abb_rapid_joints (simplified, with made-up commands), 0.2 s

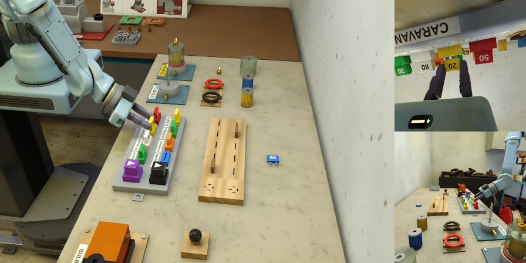R joints 64 47 29 140 -14 -53 -10, 470 -211 61, 83 0 -56, -1 100 -1, 27. Torso joints 507. Camera 709 -975 620, -11 79 -61, 99 14 0
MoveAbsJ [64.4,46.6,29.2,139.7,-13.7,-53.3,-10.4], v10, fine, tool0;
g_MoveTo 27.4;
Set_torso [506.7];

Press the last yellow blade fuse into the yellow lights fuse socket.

MoveAbsJ [63.4,48.7,28.4,138.7,-13.2,-53.6,-11.0], v50, fine, tool0;
g_MoveTo 0.0;
